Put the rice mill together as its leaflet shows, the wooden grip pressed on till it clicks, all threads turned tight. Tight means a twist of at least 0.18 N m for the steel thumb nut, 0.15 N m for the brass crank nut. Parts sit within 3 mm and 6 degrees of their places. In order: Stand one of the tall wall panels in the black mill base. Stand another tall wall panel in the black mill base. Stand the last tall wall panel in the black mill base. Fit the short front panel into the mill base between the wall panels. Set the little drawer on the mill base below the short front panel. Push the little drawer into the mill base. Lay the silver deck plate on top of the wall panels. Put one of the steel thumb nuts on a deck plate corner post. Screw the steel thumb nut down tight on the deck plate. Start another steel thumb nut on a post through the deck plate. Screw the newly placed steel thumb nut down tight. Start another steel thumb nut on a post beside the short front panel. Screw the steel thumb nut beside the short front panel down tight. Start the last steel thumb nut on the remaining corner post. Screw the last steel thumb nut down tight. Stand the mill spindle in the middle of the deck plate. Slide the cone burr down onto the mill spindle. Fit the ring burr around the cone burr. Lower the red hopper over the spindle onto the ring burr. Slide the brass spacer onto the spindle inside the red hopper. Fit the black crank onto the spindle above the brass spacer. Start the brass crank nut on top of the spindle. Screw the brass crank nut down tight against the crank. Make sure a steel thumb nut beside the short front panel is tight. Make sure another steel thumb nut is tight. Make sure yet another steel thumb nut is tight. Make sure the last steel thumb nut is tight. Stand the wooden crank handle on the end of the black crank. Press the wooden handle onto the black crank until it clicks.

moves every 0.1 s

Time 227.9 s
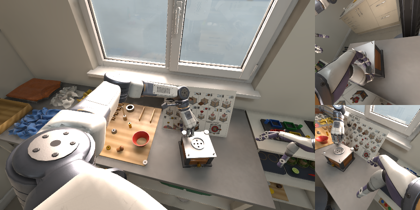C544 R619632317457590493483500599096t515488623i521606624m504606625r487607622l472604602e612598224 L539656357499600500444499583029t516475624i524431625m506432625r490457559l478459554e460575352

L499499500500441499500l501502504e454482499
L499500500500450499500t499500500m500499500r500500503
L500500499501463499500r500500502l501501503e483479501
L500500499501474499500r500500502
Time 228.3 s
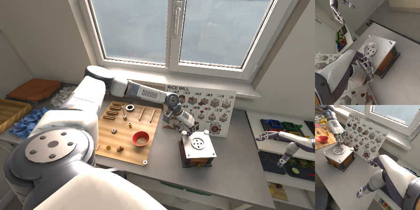C544 R619633317457590493483500599096t515488623i521606624m504606625r487607622l472604602e612598224 L539656357499600500405499530030t515476624i524431625m506431625r490459564l479461558e447569352

L501499500500478500500
L500500500500479500500r500501501
L500500500500479500500e504482503
L499500499500479500500
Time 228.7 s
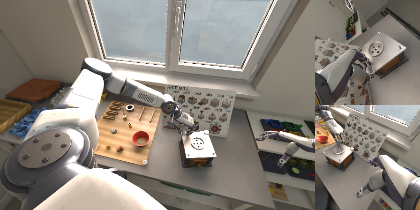C544 R619632317457590493483500599096t515488623i521606624m504606625r487607622l472604602e611598224 L538656357500600500400500502030t515476624i524431625m506430625r490460566l479462559e447562352

L500500499500478500500
L500500499500477500500
L500500500500476500500
L500500501500476500500
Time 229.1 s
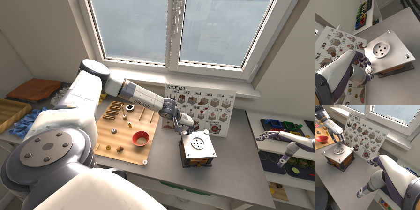C544 R619632317457590493483500599096t515488623i521606624m504606625r487607622l472604602e612598224 L538656357499600500404499473030t515476624i524431625m506430625r490460566l479462559e444566351

L500500501500472500500
L500500501500460500500e504522496
L501499500501448500500
L502499500501440499500e529526499
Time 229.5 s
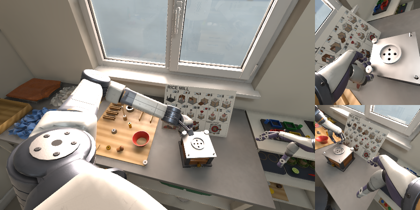C544 R619632317457590493483500599096t515488623i521606624m504606625r487607622l472604602e612598224 L538656357499600499427499431030t515476624i524431625m506430625r490460566l479462559e445574350

L502500499501438499500
L501500500501439500500e546525498
L501501500500438501500
L501500500500438501500e551523492
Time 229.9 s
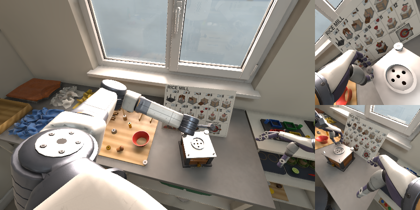C544 R619633317457590493483500599096t515488623i521606624m504606625r487607622l472604602e611598224 L539655357501600500500500400030t515476624i524431625m506430625r490460566l479462559e460584349

L501501499499439501500
L501500499500439501500
L500501498499445501500e537518487
L500500498500465501500
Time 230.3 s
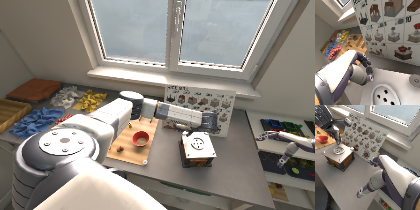C544 R619633317457590493483500599096t515488623i521606624m504606625r487607622l472604602e611598224 L539656357501600500571500430030t515476624i524431625m506430625r490460566l479462559e476593344

hold
hold
hold
Lt500498500i499502500m500503500
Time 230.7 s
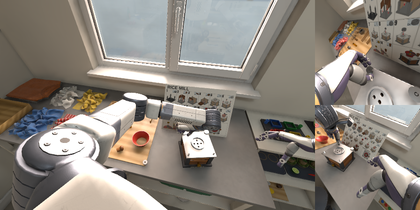C544 R619632317457590493483500599096t515488623i521606624m504606625r487607622l472604602e612598224 L539655357500600500579500439030t515476624i524431625m506430625r490460566l479462559e479593343

L501501500500502500500t500495500i499505500m500505500
Lm500505500
L500501500500506500500t500496500i500504500m500504500
L500500500499524500500t500497499i500502499m500502499
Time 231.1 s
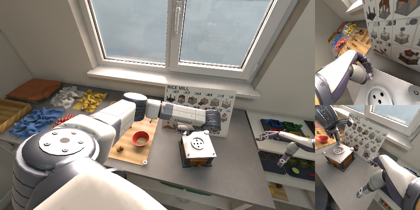C544 R619632317457590493483500599096t515488623i521606624m504606625r487607622l472604602e611598224 L539656357500600500577500437021t515471624i523435626m506435625r490460566l479462559e478593343

L500500500499545500500t501486496i499507498m500506497r500499498l500499499
L500500500500558500500t502476491i498513496m499511495r500500497l501500497e461478514
L499499500500560499500t502480493i499510497m500509496l501500497
L499499501500561499500t502479492i498511496m500510496r500500497l501499497
